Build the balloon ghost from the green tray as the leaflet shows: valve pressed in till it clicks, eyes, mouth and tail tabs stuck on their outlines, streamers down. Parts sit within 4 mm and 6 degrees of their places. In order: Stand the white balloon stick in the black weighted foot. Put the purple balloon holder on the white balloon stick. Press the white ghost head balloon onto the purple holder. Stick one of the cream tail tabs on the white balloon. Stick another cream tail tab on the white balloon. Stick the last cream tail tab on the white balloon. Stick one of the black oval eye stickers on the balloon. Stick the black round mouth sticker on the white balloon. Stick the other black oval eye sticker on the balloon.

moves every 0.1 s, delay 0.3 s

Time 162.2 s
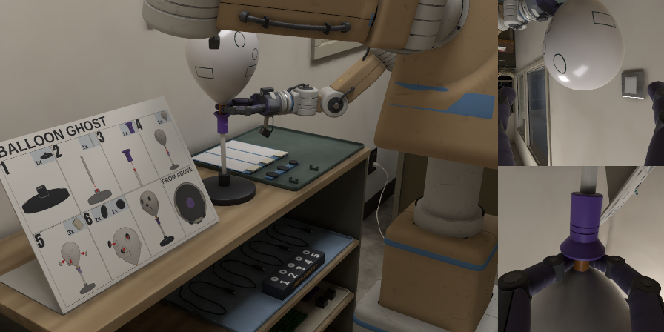C521 R487585571414496450550502414010t500487645i500513646e591553600 L487531529500542591400500500126t500575646i500426647e485508411

R503493499t500493500i500507500
hold
Rt500496501
hold
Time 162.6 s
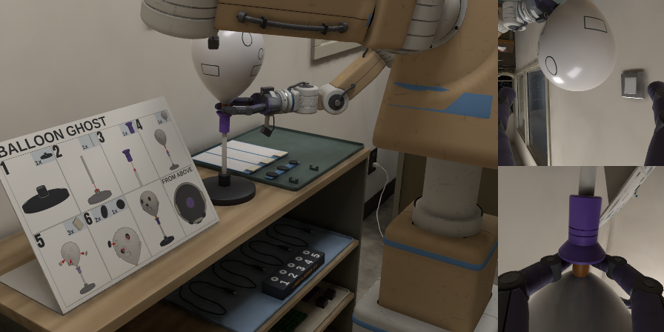C521 R487584571414496450550502413018t500483645i500517646e592551602 L487531529500542591400500500126t500575646i500426647e485508411

Rt500499501
Rt500492503i500508503
Rt500475505i500525505
Rt500459502i500541502
Rt500461498i500543498
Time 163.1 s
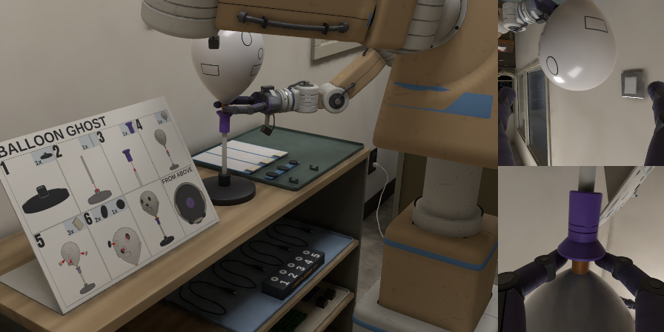C521 R487584571414496450550502414029t500477647i500522647e592551602 L487531529500542591400500500126t500575646i500426647e485508411

Rt500472495i500530495
Rt500486496i500515496
hold
hold
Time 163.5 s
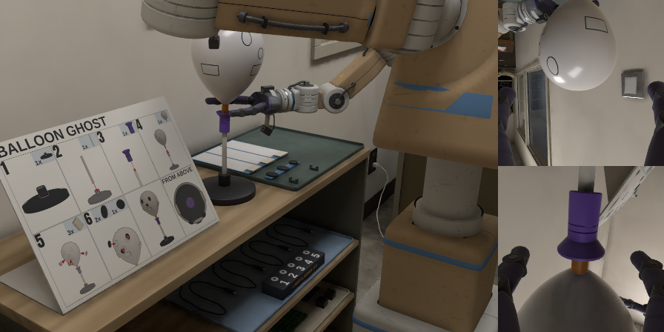C521 R487584571414496450550502414121t500431648i500569649e592551602 L487531529500542591400500500126t500575646i500426647e485508411

hold
Lt500505498i500495498
Lt500514492i500486493
Lt500522485i500477487
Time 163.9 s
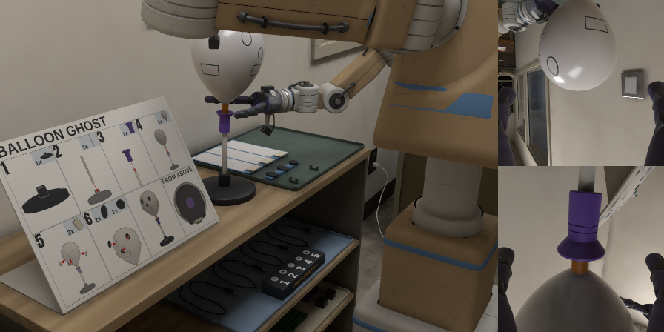C521 R487584571414496450550502414126t500425646i500574647e592551602 L487531529500542591400500500126t500575646i500426647e485508411

Lt500521483i500477484
hold
hold
hold
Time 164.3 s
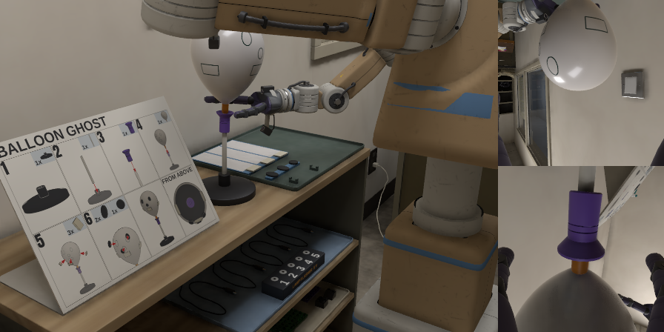C521 R487584571414496450550502414126t500425646i500574647e592551602 L487531529500542591400500500126t500596632i500405635e485508411

hold
R510499505t500506500i500494500 L501502507500503500500
R519499510t500512500i500488500 L499507516501506501500
R523499514500500499500t500512500i500489500 L496512528501509501500
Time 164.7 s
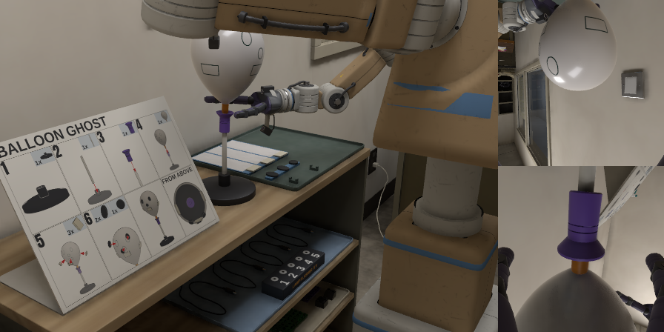C521 R487584571414496450550502414126t500425646i500574647e592551602 L487531529500542591400500500126t500601626i500398629e485508411

R524500515500502498500t500510500i500489500 L494515536501511500500e489505535
R521503515500507492500t500507500i500489500 L492517538500512500500e491505543
R518506515500512485500t500505500i500489500e524476524 L491516536500512501500
R515512515500515480500t500505500i500489500e523479520 L492511528500510500500
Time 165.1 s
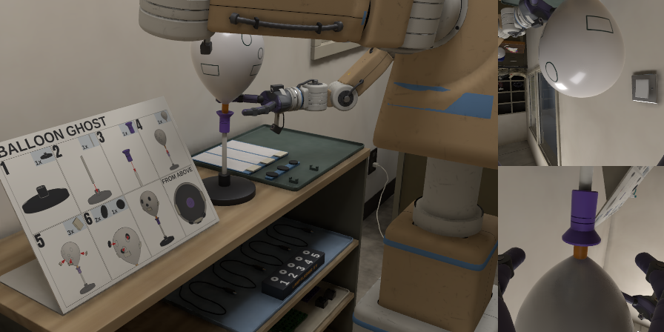C521 R496585576413498451549501413105t500439646i500560647e599548609 L485536540512541590401500513126t500601626i500398629e481510421

R514517516500517478500t500506499i500489497 L494507518499507500500
R513521518499519477500t500507500i500489493 L497503508499504500500
R512524518499519477500t500508500i500488487
R511525517498519477500t500508497i500495493
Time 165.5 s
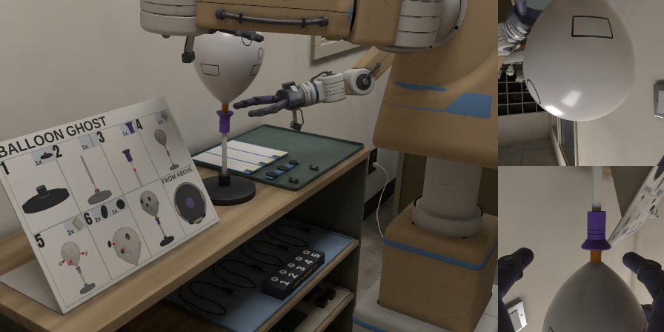C521 R502591584407522471527490404083t500447646i500546646e608539617 L482542553526542587404500528126t500601626i500398629e479512436

R510524518498520477500t500508494i500496493
R510524516498520477500t500508491i500497495
R509523514498521477500t500506493
R507521512499521476500t500504495i500499498e463489484
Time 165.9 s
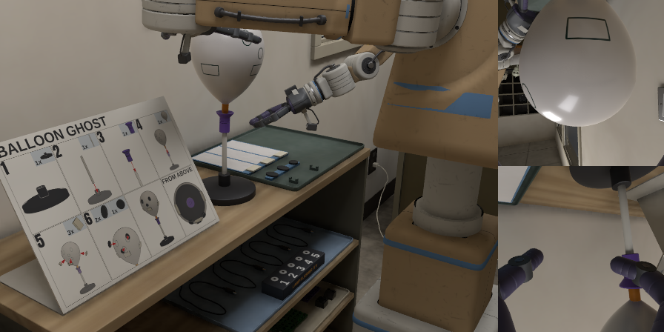C521 R507603592415552496494483402061t500457643i500535636e607534619 L482543553527543586404500530126t500601626i500398629e479512437

R505519509500520476500t500502496e456491477
R501518507501519476500t500502496
R498518505501518478500t500503496
R496519503501512485500t500502502i500495498
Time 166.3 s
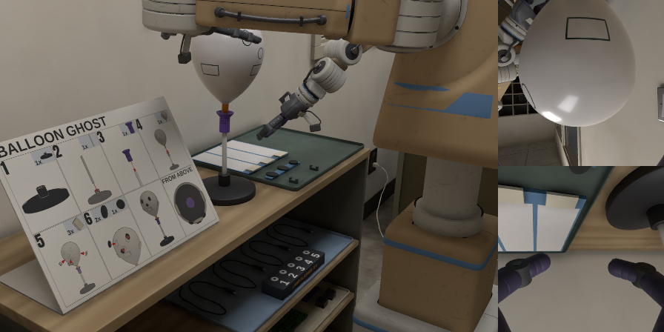C521 R510614599439577517461488409052t500464635i500532631e595530614 L482543553527543586404500529126t500601626i500398629e479512437

R496519502500506493500t500499502i500500499
R498512501t500501499i500499500
R500504500500500499500t500501497i500503501
Rt500501497i500502501
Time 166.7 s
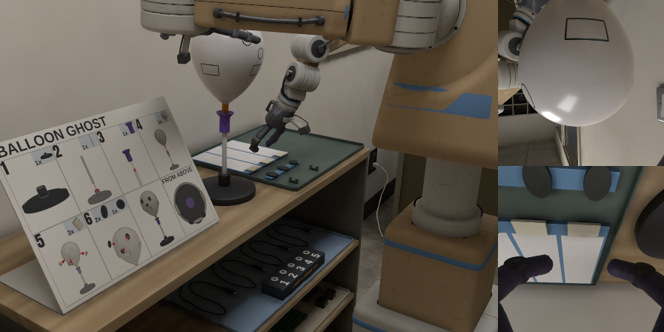C521 R509623601460588526444499417048t500466634i500530630e581533602 L481543553527543586404500529126t500601626i500398629e479512437

hold
R500499500 L502499501
R497505501 L505500510498500501500
R494511503 L509501519496500502500
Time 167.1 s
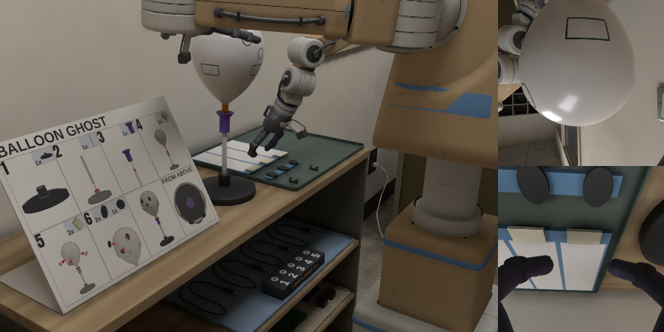C521 R509624601461588526444500417049t500467631i500532631e581534601 L482543553527543586404500529126t500601626i500398629e479512437

R493515505 L512503526494499502500
R493516505 L513504529494499502500
R495514503 L511507526
R498512501 L508509522498500501500
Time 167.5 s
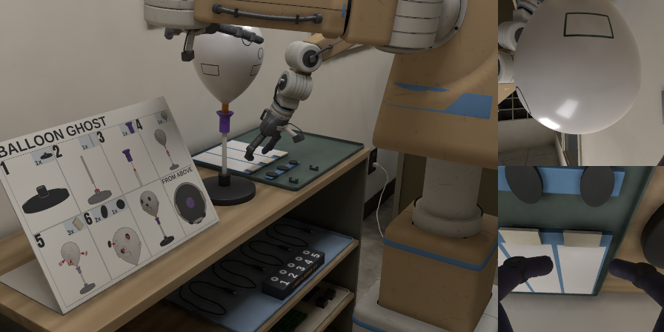C521 R506630603462589526444500417049t500467631i500532631e579537597 L485544562526549584404500529126t500601626i500398629e480510445

R499509500 L504509518
R501506500 L502507514
L502503508
hold
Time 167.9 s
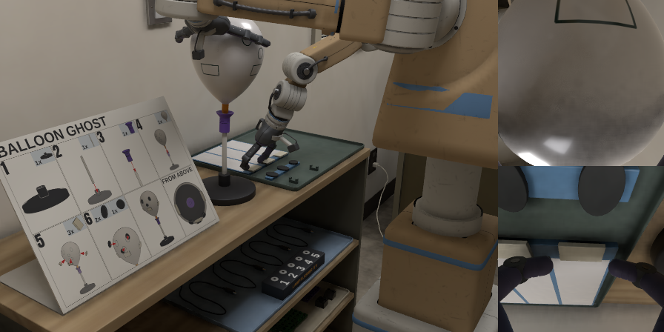C521 R504635604461588526444500417049t500467631i500532631e577541593 L487548571525551582404500529126t500601626i500398629e482510457

R502499499
hold
L501499499
hold
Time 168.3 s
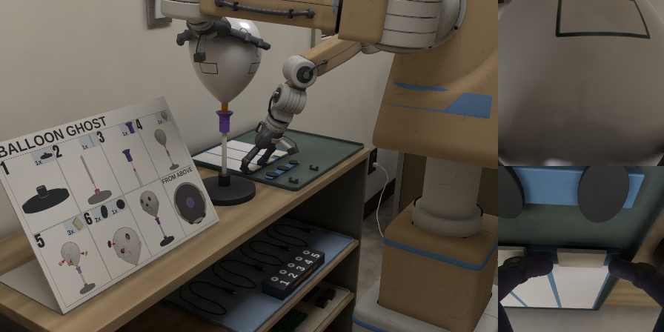C521 R504636604461588526444500417049t500467631i500532631e577542592 L487549573525551582404500529126t500601626i500398629e482510459

Rt500504499i500495499 Lt500488510i500513508
hold
Lt500488510i500513508
Rt500507500i500495500 Lt500500499i500499500
Ri500495500 Lt500499500i500503502
Ri500495500
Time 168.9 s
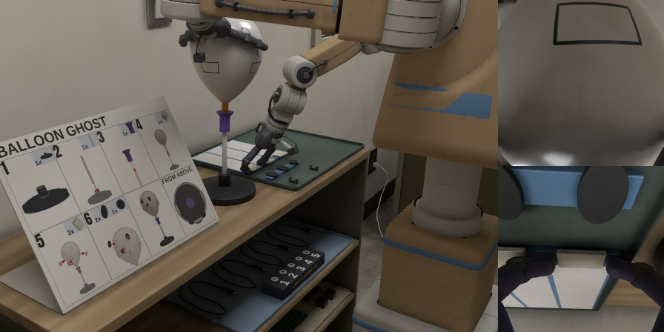C521 R504636604461588526444500417042t500470630i500529630e577542592 L487549573525551582404500529126t500592634i500407635e482510459

Rt500501499i500497499 Lt500497502i500506504
Rt500502498i500495497 Li500505503
hold
Rt500504499i500495499 Lt500495504i500508504
Ri500495499
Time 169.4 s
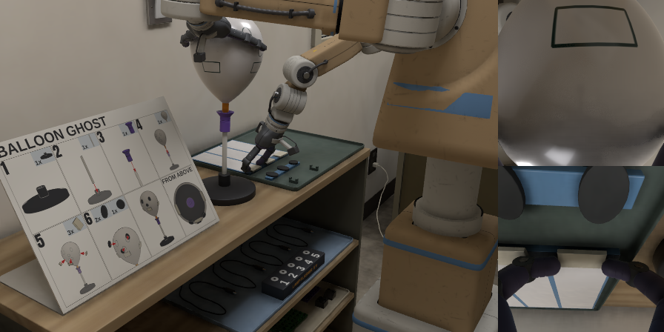C521 R504636604461588526444500417036t500473630i500525630e577542592 L487549573525551582404500529126t500591634i500409636e482510459

Ri500494499
Rt500505498i500493498
R501492500t500506498i500492497
R500480501
R497464503
R495448504t500505498i500493498e498467511
R495439505e496461509
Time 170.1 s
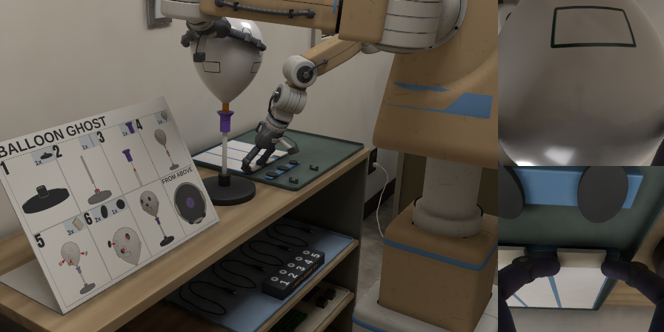C521 R504632604461588526444500417035t500474630i500526630e577540594 L487549573525551582404500529126t500590636i500409635e482510459

R494433505t500506498i500491497e496459506
R494437504497502501500t500506497i500490496 L502499500500503500500
R495445504490504504500t500507497i500489496 L502499500500508500500
R498463502483506506500 L501499500500513500500t500497502i500509505
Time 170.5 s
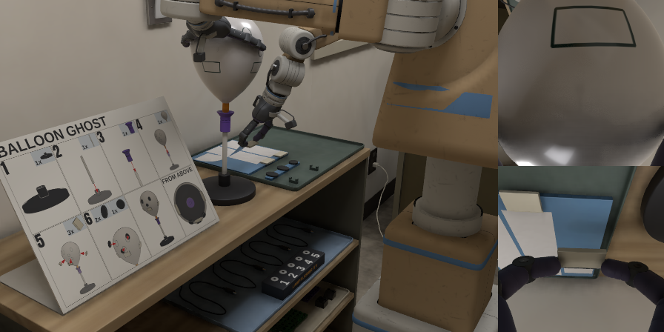C521 R501612606461588526444500417035t500474630i500526631e577524599 L487549573525551582404500529126t500590636i500409635e482510459

R501484500476508507500 L501499500500516500500
R502496498472510508500 L502499500500517500500
R504499497470511507500 L502499500500515499500
R506499496470511505500 L502499499500511500500
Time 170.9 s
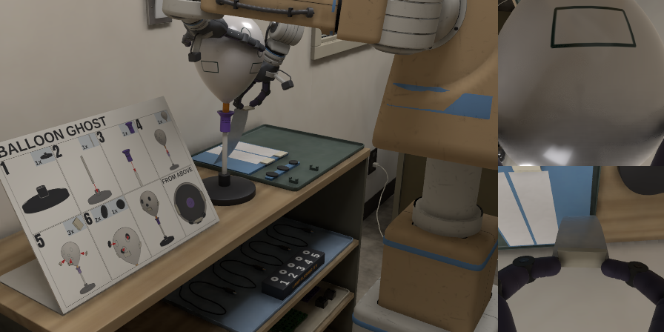C521 R499593606456589514439482423035t500474630i500526631e583518606 L487549572536551578409499542126t500591636i500409636e485509465

R507497495471511503500
R508496494470512502500
R508494493470512501500 L502499498
R509493494470512499500
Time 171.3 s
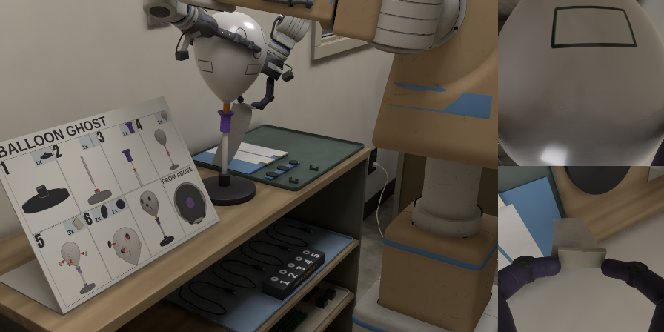C521 R500592604448583480430445454035t500474630i500526631e592525612 L488549573550551569419499559126t500591635i500409636e489508473

R510491495470512498500
R510489494470511497500
R511488494471510496500
R511487494470510496500
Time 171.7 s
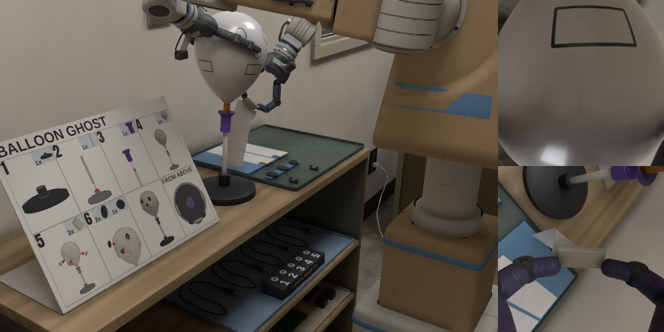C521 R504589601442569456425434496035t500474630i500526631e597531615 L488549573550551569419499559126t500591635i500409636e489508473

R511485495470510496500
R511484495470509495500
R511483495470508495500
R510483495469507496500e504510498
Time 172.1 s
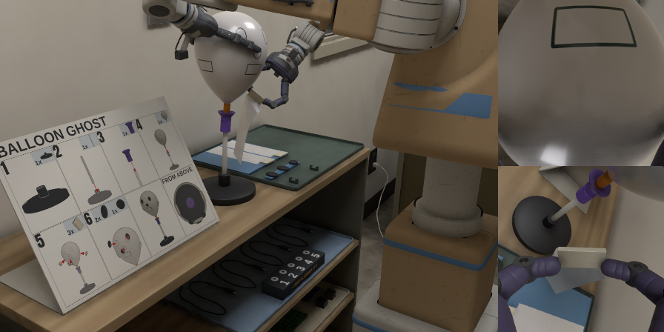C521 R507583600437549440424446536035t500474630i500526631e600536615 L488549573550551569419499559126t500591635i500409636e489508473

R510483496469506496500
R509484496469505496500
R505486496470504498500
R499487491476502499500
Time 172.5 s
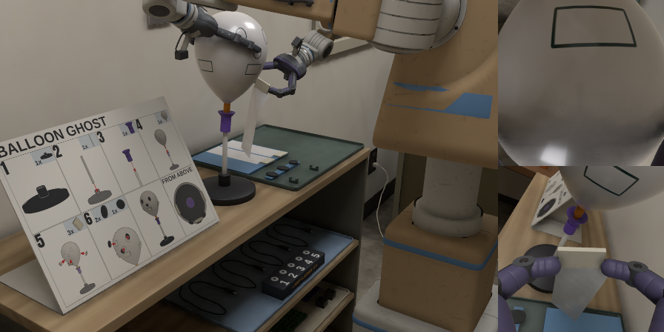C521 R511577599433527431426470560035t500474630i500526631e604541615 L488549573550551569419499559126t500591635i500409636e489508473

R492486485487501499500
R490487484495500500500t500506497i500491496
Rt500504498i500494497
Rt500503499i500495498
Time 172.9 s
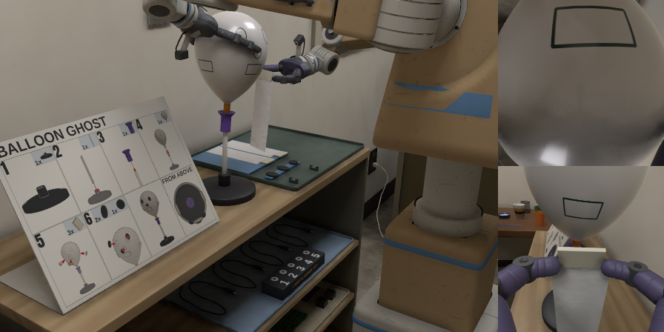C521 R511571597430502429429499570035t500474630i500525631e601546612 L488549573550552569419499559126t500591635i500409636e489508473

hold
hold
hold
hold
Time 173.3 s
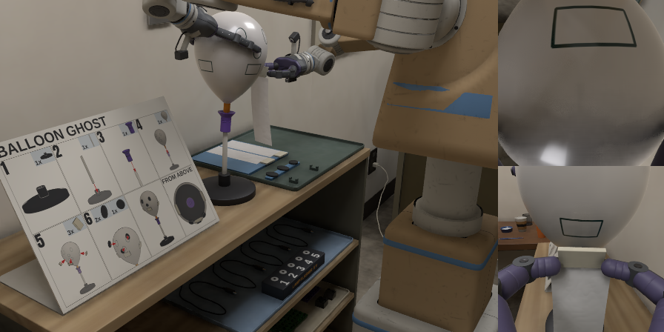C521 R509569595430500429429500570035t500474630i500526631e601546611 L488549573550551569419499559126t500591635i500409636e489508473

R501498495
R501497494
hold
R502498497
